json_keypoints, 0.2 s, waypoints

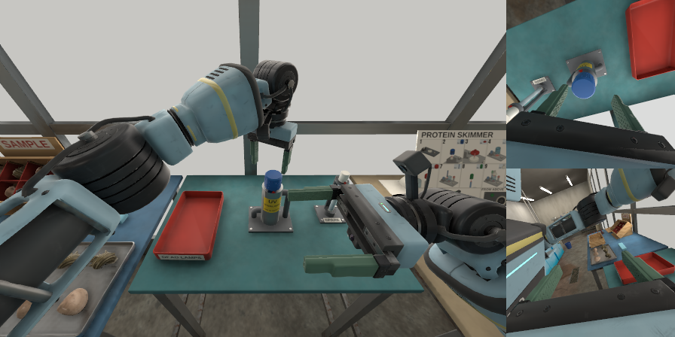R 363 -65 298, -1 100 -7, 100 1 -8, 110. L 598 -32 239, 2 0 -100, 49 87 1, 80. Base. Head 2 36. Camera 209 2 504, 81 2 -59, 3 -100 0
{"right": {"points": [364.8, -184.7, 306.2, 298.3, -65.6, 303.2, 427.8, -64.5, 292.5]}, "left": {"points": [595.2, -31.3, 359.1, 622.1, 12.0, 239.5, 573.3, -75.3, 238.7]}, "base": [0.0, 0.0, 0.000], "head": [0.028, 0.628]}

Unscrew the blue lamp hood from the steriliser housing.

{"right": {"points": [364.7, -184.6, 306.8, 298.2, -65.5, 303.7, 427.7, -64.3, 293.1]}, "left": {"points": [595.6, -33.9, 359.1, 622.9, 8.7, 239.4, 572.8, -77.9, 238.9]}, "base": [0.0, 0.1, 0.000]}
